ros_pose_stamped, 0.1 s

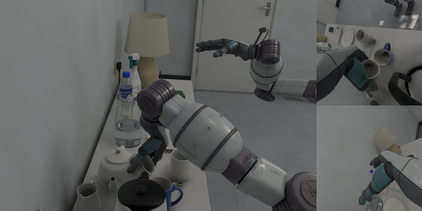R 696 -304 385, 91 40 -13, 40 -92 -2, 119, tips 21 -14 152, 30 130 154, 6 130 155. L 928 227 152, 47 20 -86, 41 81 41, 80, tips 21 -7 153, 30 -108 155, 6 -107 154. Camera 871 1136 765, 1 -91 -41, -100 -4 5
right_pose: {position: {x: 0.6959, y: -0.3039, z: 0.3851}, orientation: {x: -0.739, y: -0.146, z: -0.642, w: 0.143}}
right_gripper: {position: 0.1190}
right_thumb: {thumb_x: 0.0213, thumb_y: -0.0135, thumb_z: 0.1519}
right_index: {index_x: 0.0300, index_y: 0.1296, index_z: 0.1536}
right_middle: {middle_x: 0.0057, middle_y: 0.1302, middle_z: 0.1545}
left_pose: {position: {x: 0.9277, y: 0.2275, z: 0.1525}, orientation: {x: 0.256, y: 0.930, z: 0.165, w: 0.205}}
left_gripper: {position: 0.0799}
left_thumb: {thumb_x: 0.0214, thumb_y: -0.0073, thumb_z: 0.1533}
left_index: {index_x: 0.0296, index_y: -0.1082, index_z: 0.1545}
left_middle: {middle_x: 0.0058, middle_y: -0.1072, middle_z: 0.1544}

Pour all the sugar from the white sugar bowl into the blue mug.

right_pose: {position: {x: 0.6956, y: -0.3039, z: 0.3853}, orientation: {x: -0.739, y: -0.146, z: -0.642, w: 0.143}}
left_pose: {position: {x: 0.9273, y: 0.2274, z: 0.1535}, orientation: {x: 0.256, y: 0.930, z: 0.165, w: 0.205}}
left_gripper: {position: 0.0648}
left_thumb: {thumb_x: 0.0223, thumb_y: -0.0406, thumb_z: 0.1502}
left_index: {index_x: 0.0283, index_y: -0.0865, index_z: 0.1528}
left_middle: {middle_x: 0.0070, middle_y: -0.0964, middle_z: 0.1527}
